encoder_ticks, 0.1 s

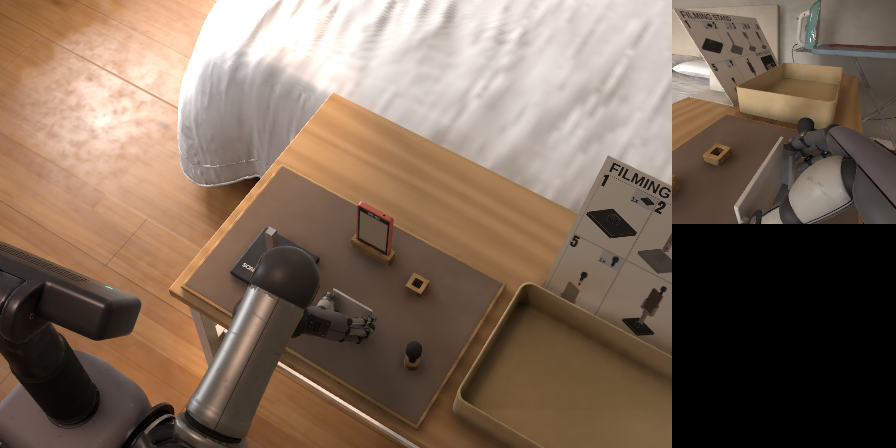R joints 119 -3 23 115 63 71 46, 498 -121 96, 74 3 -67, 4 -100 0, 77, tips 14 -6 105, 17 84 105, 3 84 105, -10 77 102. Torso joints 755. Base. Camera -84 -505 1513, 43 30 -85, 57 -82 0
3399,2011,2312,3362,2770,2861,2575,77,14,-6,105,17,84,105,3,84,105,-10,77,102,755,0,0,2048

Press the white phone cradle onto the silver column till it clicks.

3419,2015,2318,3372,2779,2861,2563,62,14,40,103,17,52,104,3,65,104,-10,75,102,755,0,0,2048
